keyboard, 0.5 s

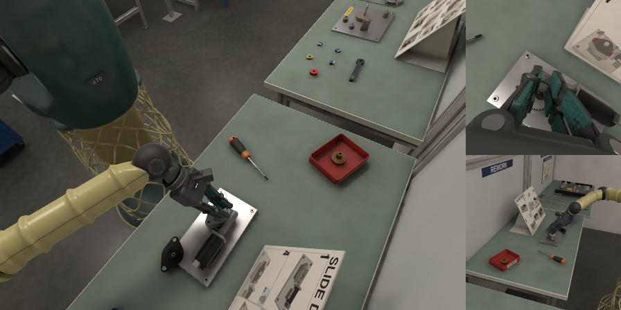R -83 663 275, 58 79 -18, -29 0 -96, 16. Camera 746, -6 83 56, 100 8 0

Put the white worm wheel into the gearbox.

> z22
